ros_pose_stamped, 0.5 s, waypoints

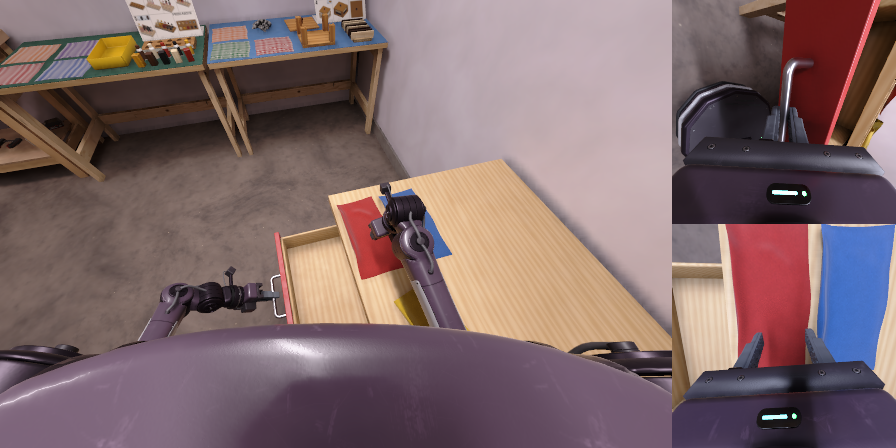R 468 -147 894, 29 2 -96, 34 -94 9, 60. L 318 214 708, 19 -68 -71, 19 -68 71, 12. Base. Head 0 58. Camera 123 1 1498, 53 0 -85, 0 -100 0
right_pose: {position: {x: 0.4677, y: -0.1467, z: 0.8939}, orientation: {x: 0.973, y: 0.179, z: 0.147, w: 0.017}}
right_gripper: {position: 0.0598}
left_pose: {position: {x: 0.3185, y: 0.2140, z: 0.7082}, orientation: {x: 0.915, y: 0.126, z: 0.052, w: 0.380}}
left_gripper: {position: 0.0117}
base: {forward: 0.0000, left: 0.0000, turn_left: 0.000}
head: {pan: 0.000, tilt: 1.014}

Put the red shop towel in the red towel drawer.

right_pose: {position: {x: 0.4860, y: -0.1318, z: 0.8759}, orientation: {x: 0.977, y: -0.106, z: 0.181, w: -0.038}}
left_pose: {position: {x: 0.3174, y: 0.2154, z: 0.7085}, orientation: {x: 0.916, y: 0.124, z: 0.052, w: 0.378}}
left_gripper: {position: 0.0004}
base: {forward: 0.0000, left: -0.0002, turn_left: 0.000}
